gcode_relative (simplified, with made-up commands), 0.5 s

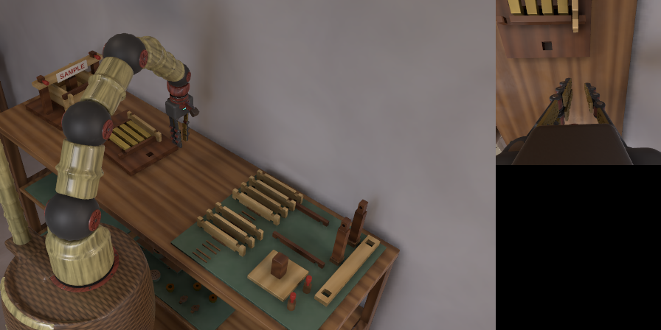R 660 264 912, 3 1 -100, 100 -4 3, 28. Base. Camera -428 -868 2161, 60 45 -66, 64 -77 5

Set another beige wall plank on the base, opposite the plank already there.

G91 G1 X-7.0 Y-120.2 Z1.6 A0.1 B0.3 C0.5 S27.7
